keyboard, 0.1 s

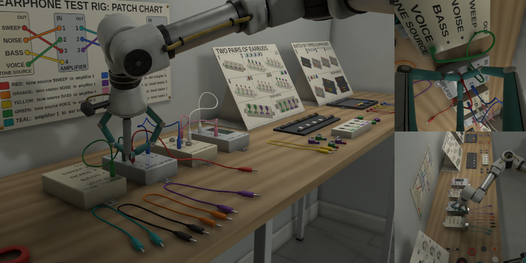R -143 283 834, -3 93 37, -6 -37 92, 5, tips 0 -6 165, 9 5 167, -9 5 166. Base. Camera 318, 0 25 97, 100 0 0

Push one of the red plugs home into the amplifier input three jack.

> a1 f1 w1 x5 thumb 0 2 -1 index -2 0 -2 middle 1 -1 -2
